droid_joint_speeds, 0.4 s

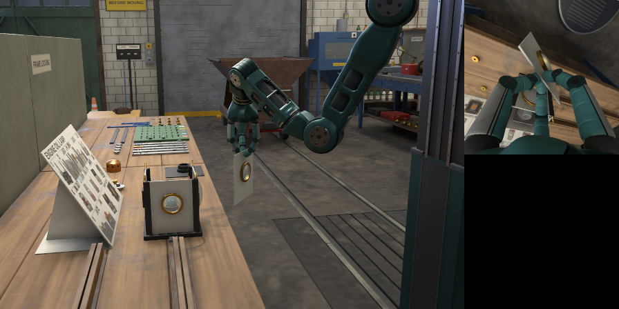R joints 35 20 112 -36 -107 -136, 371 -280 207, 0 0 -100, 13 99 0, 0, tips 0 -6 151, 9 5 152, -5 3 151. Torso joints 786. Base. Camera 636 1018 517, -17 -96 -23, -98 18 -1

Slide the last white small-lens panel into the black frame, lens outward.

[0.00, 0.00, 0.00, 0.00, 0.00, 0.00, 0.74, 0.000, 0.000, 0.000, 0.000, 0.000, 0.000, 0.000, 0.000, 0.000, 0.000, 0.000, 0.000, -0.644]
